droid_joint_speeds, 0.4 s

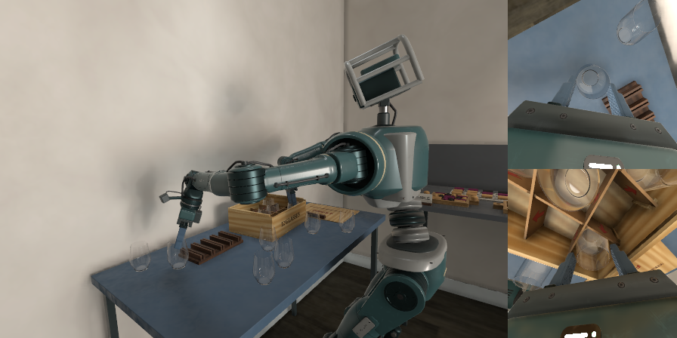R joints 95 28 -109 85 -83 83 6, 490 -156 895, -10 -12 -99, 76 -65 0, 64. L joints 83 69 -90 88 69 -76 -108, 512 489 919, 23 26 -94, 76 -65 0, 57. Torso joints 390. Base. Camera -258 988 1281, 65 -75 -15, -76 -65 -4

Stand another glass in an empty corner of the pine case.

[0.21, 0.08, 0.11, 0.19, 0.12, 0.17, 0.14, 0.42, 0.21, -0.38, -0.02, 0.17, 0.02, -0.35, 0.46, 0.53, -0.001, 0.000, 0.000, 0.000]
